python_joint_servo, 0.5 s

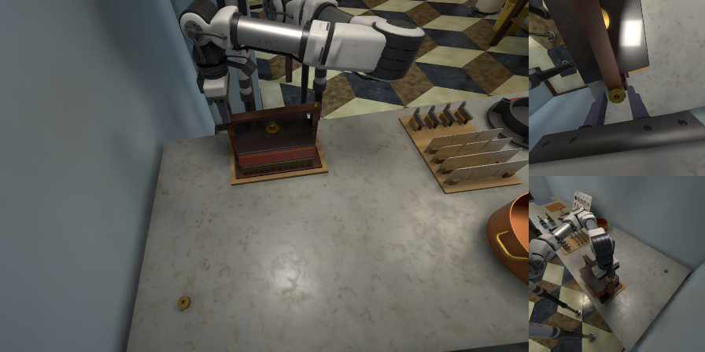R joints -30 92 76 139 78 98 163, 481 -198 200, 0 -1 -100, 100 -5 0, 36. Torso joints 666. Base. Camera 990 -103 623, -56 -2 -83, 9 99 -9
arm.servo_j([-0.521, 1.602, 1.324, 2.420, 1.367, 1.704, 2.845])
arm.gripper.move(0.036)
torso.move(0.666)
base.move(0.000, 0.000, 0.000)

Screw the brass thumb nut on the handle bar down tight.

arm.servo_j([-0.541, 1.712, 1.362, 2.420, 1.327, 1.602, 1.795])
